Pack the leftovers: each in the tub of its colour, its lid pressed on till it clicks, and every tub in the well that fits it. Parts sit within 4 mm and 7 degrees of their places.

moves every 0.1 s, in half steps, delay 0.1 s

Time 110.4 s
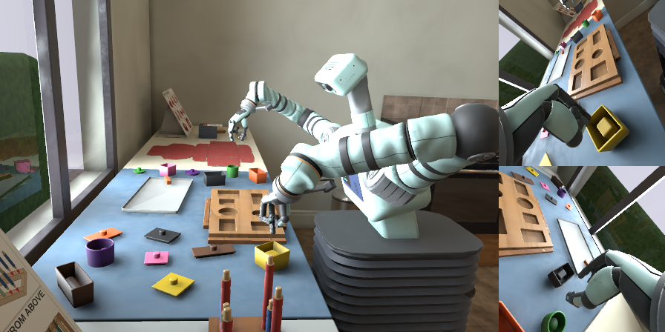C515 R497572599500600500417500445018t513518604i512561605m506536562e571557652 L522593442500600500558500418000t518463568i515460605m505463563e597525396

hold
hold
hold
R486506494500502500500i500499500 L497482492500492500500
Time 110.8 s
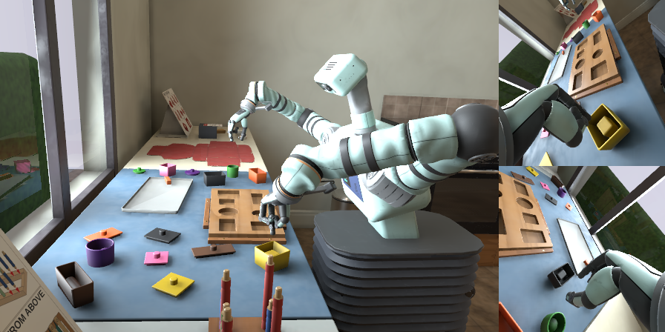C515 R497572599500600500417500445018t513518604i512561605m506536562e571557651 L522594442500600500558500418000t518463568i515460605m505463563e597525396

R463516489500504500500 L489468483500486500500e507502499
R449520489500506500500e470468487 L483458477500482500500e508502497
R443524489500506503500e443520489 L480452472500478500500e507500499
R431530484500506503500e419560482 L476444467500472500500e506500500
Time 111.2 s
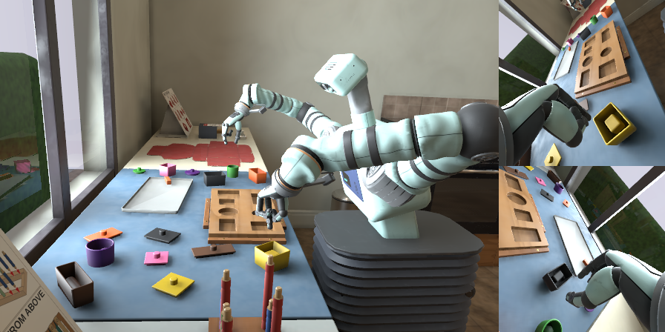C515 R490575597501600500415501447018t513518604i513561605m506536562e568550650 L519588439500600500565500424000t518463568i515460605m505463563e599524396

R409540477500508500500e398578466 L470430465500466500500e503502500
R394546470500510500500e391576451 L467424462500464500500e497500500
R391548467501512501500 L470432462500468500500e492494503
R393548469503512503500 L479446467500474500500
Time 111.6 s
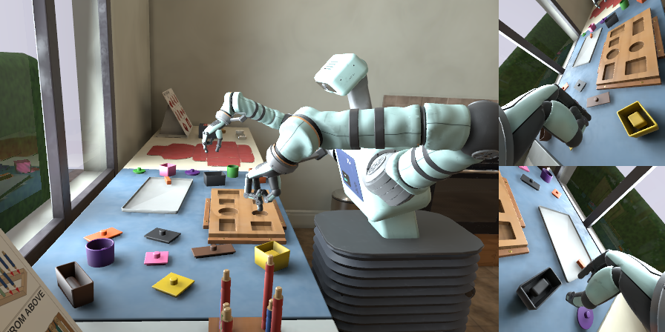C515 R470584593501600499412501452018t513518604i513561605m506536562e548565643 L512574431500600500581500442000t518463568i515460605m505463563e601524396

R394548470501512504500 L486458477500482500500
R401544472501510504500 L493472487499488501500
R412538475500508503500 L497488494
R431530482500508503500
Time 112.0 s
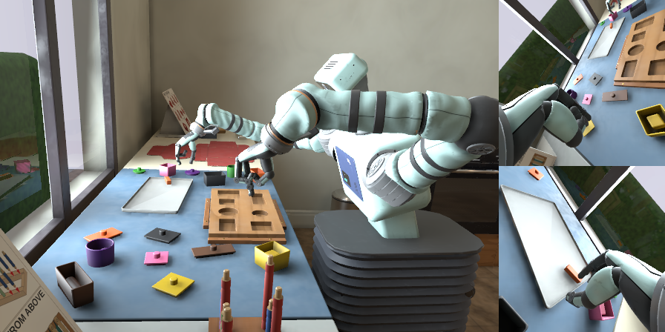C515 R447595587501600500409501459018t513518604i513561605m506536562e530574628 L508565426500600500589500455000t518463568i515460605m505463563e600522398

R451522487 L506498500
R470512490503504503500
L504496501
R500498500
